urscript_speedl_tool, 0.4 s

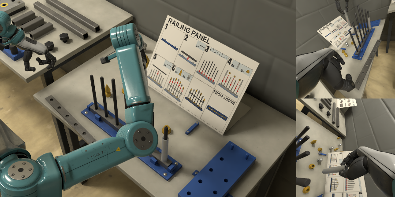R -21 819 939, 34 94 3, -9 0 100, 12, tips 15 34 124, 24 62 125, 6 60 126. L -399 947 1043, 5 97 -25, -98 0 -21, 23, tips 17 -20 106, 16 -74 108, 6 -43 74. Base. Camera 1117, 0 73 69, 100 0 0

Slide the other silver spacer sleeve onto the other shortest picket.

speedl(in_tool([0.185, 0.075, -0.130, -0.09, 0.00, -0.26]), a=5) # right
rq_move(255) # right
set_thumb([0.000, 0.000, 0.000]) # right
set_index([0.000, 0.000, 0.000]) # right
set_middle([0.000, 0.000, 0.000]) # right
speedl(in_tool([0.000, 0.000, 0.000, 0.00, 0.00, 0.00]), a=5) # left
rq_move(193) # left
set_thumb([0.000, 0.000, 0.000]) # left
set_index([0.000, 0.000, 0.000]) # left
set_middle([0.000, 0.000, 0.000]) # left
set_base([0.000, 0.000, 0.000])
